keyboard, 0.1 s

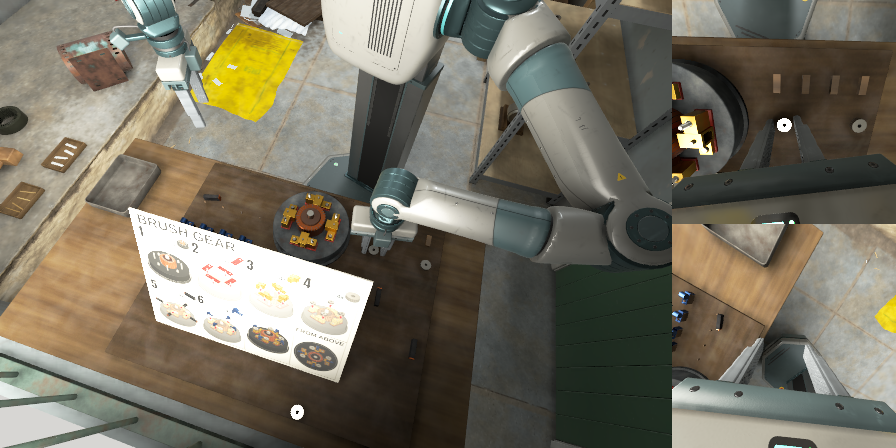R -318 593 592, 0 100 0, -9 0 100, 72. L 116 715 275, 0 100 0, 99 0 -13, 35. Base. Camera 746, 3 90 43, 100 -3 0

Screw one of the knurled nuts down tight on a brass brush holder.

L> x35
